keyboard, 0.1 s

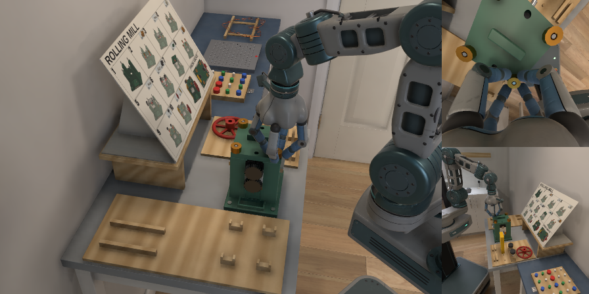R 135 678 816, 0 100 0, 93 0 -36, 24, tips 0 -24 156, 18 0 156, 0 20 157, -25 0 158. Base. Camera 849, 0 63 77, 100 0 0

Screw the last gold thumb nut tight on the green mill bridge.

> x4 middle 0 -1 -1
